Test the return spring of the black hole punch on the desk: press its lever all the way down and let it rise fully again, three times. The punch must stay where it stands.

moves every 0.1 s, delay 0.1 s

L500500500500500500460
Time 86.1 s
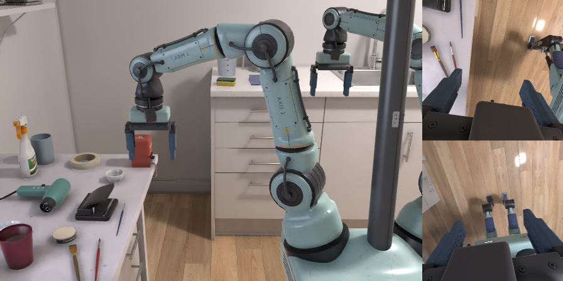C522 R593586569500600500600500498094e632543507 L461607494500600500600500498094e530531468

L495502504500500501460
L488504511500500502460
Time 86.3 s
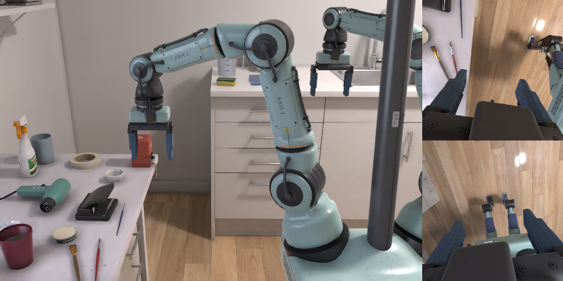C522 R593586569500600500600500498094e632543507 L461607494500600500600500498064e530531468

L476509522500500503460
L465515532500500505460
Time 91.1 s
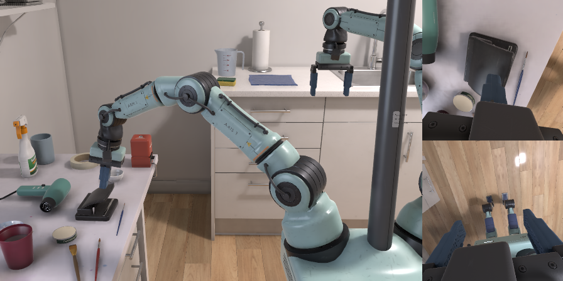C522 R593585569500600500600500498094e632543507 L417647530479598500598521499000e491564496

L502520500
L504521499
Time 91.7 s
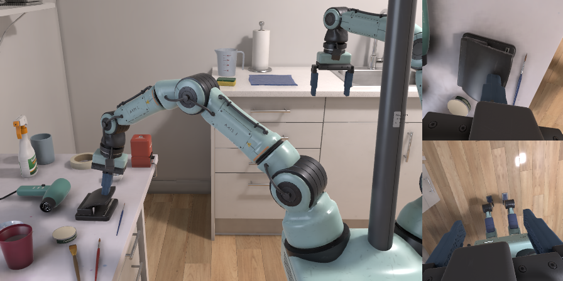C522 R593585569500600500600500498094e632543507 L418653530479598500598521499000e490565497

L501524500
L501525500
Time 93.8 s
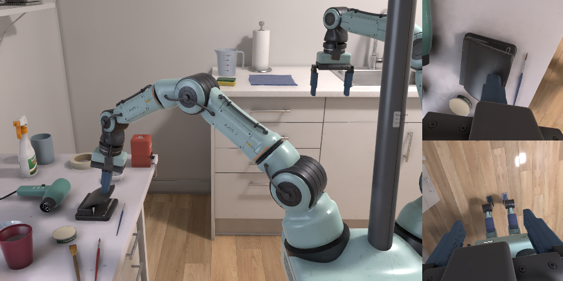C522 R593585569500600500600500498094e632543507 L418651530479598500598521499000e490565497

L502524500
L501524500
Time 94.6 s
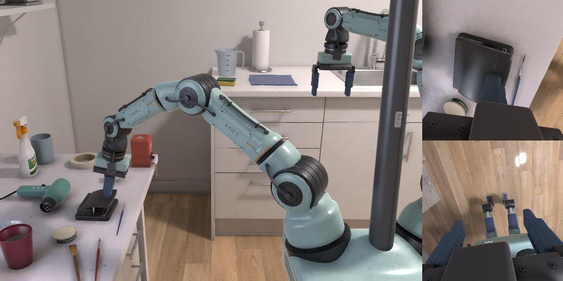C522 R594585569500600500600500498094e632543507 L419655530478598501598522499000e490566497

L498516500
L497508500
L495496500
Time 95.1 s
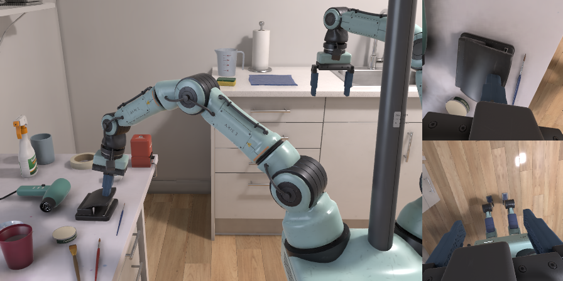C522 R593586569500600500600500498094e632543507 L418653530479598500598521499000e490565497

L496479500
L501471499
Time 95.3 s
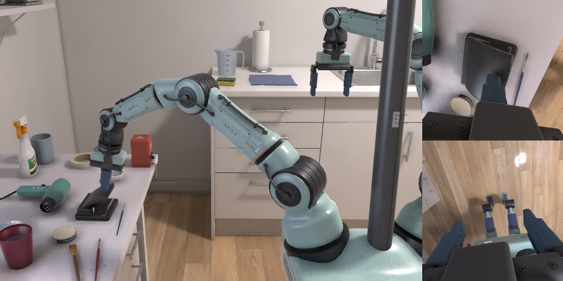C522 R593586569500600500600500498094e632543507 L417650530479598500598521498000e490565497

L504458497500500501540
L510453495500500500540
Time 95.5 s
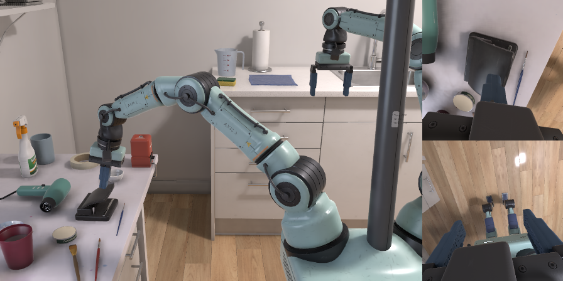C522 R593585569500600500600500498094e632543507 L417645530479598500598521498000e491564496

L515452492500500500540
L521456489500500500540
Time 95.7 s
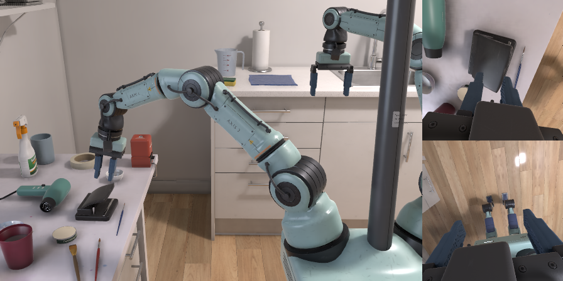C522 R593585569500600500600500498094e632543507 L418637529479598500598521499039e493560495

L525459487500500500540
L528465486500500500526
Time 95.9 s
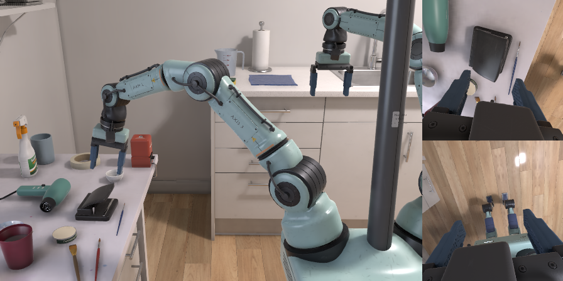C522 R593585569500600500600500498094e632543507 L421632528479598500598521498068e497555493

L527471486
L523479488
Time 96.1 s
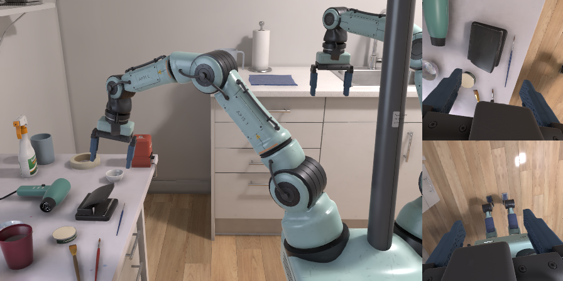C522 R593585569500600500600500498094e632543507 L426624525479598500598521498094e501550490

L518485490
L511491494
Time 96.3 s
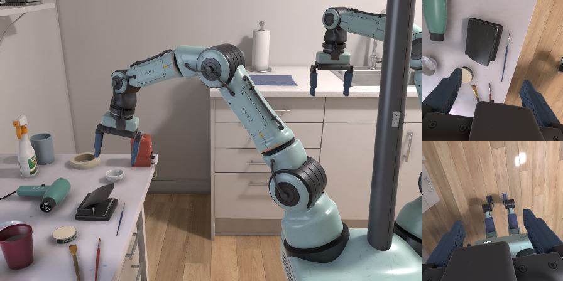C522 R593585569500600500600500498094e632543507 L430621523479598500598521498094e505546487

L506496497
L502499499
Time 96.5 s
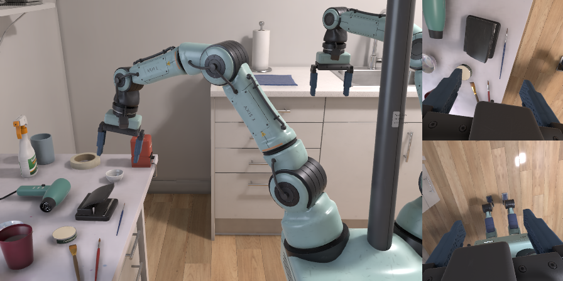C522 R593585569500600500600500498094e632543507 L432619522479598500598521498094e507544485

hold
hold
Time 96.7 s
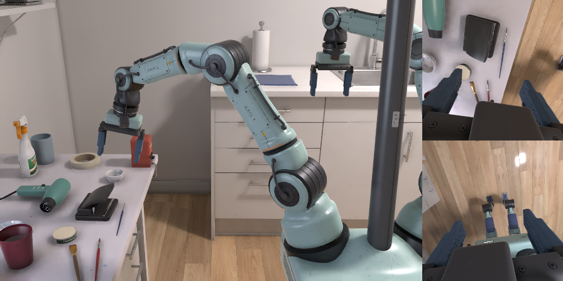C522 R593585569500600500600500498094e632543507 L432619522479598500598521498094e507544485

hold
hold
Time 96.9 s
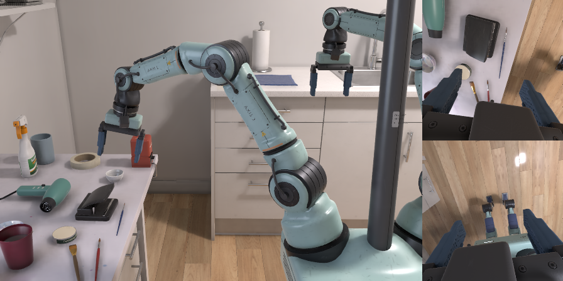C522 R593585569500600500600500498094e632543507 L432619522479598500598521498094e507544485

hold
hold
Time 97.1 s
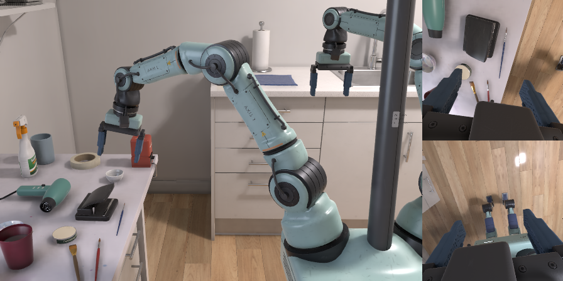C522 R593585569500600500600500498094e632543507 L432619522479598500598521498094e507544485

hold
hold
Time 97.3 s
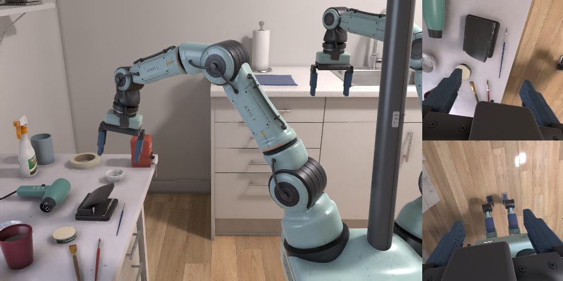C522 R593585569500600500600500498094e632543507 L432619522479598500598521498094e507544485

hold
hold
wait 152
done
